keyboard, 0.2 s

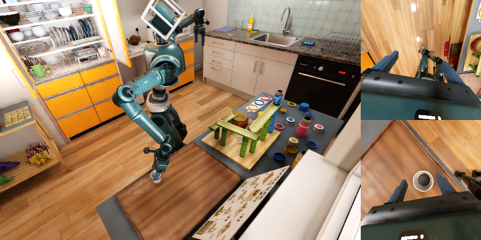R -189 814 592, -42 90 -9, -20 1 98, 73. L 130 424 1552, 1 100 0, 37 -1 -93, 110. Base. Camera 896, -4 62 79, 100 6 0

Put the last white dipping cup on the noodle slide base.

-
